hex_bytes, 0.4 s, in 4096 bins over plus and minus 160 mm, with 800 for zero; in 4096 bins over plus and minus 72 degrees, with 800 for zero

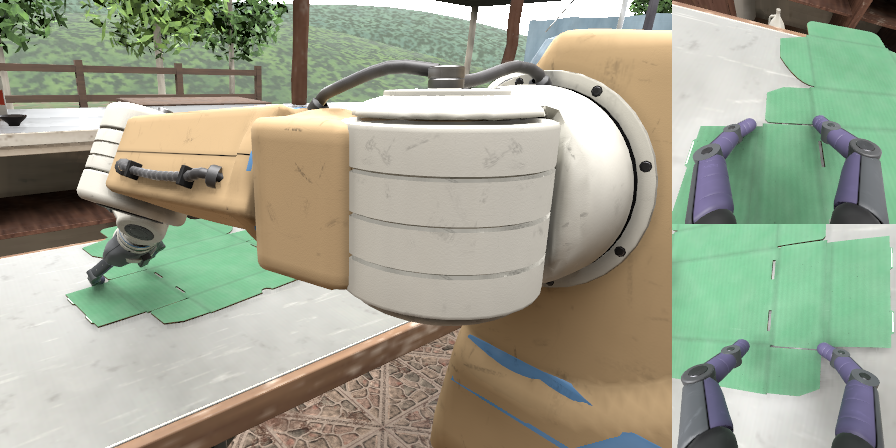R -53 355 886, -50 85 16, 65 25 72, 80, tips 0 -49 146, 0 48 147. L -365 361 769, -47 65 60, 66 -19 72, 66, tips 0 42 146, 0 -41 147. Base. Camera 1183, 1 32 95, 100 -4 0

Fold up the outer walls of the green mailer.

7FA8037FF80080080061C80080080080080C7FD7FC7FD7FE8008008007788008008008008008004D5A35840
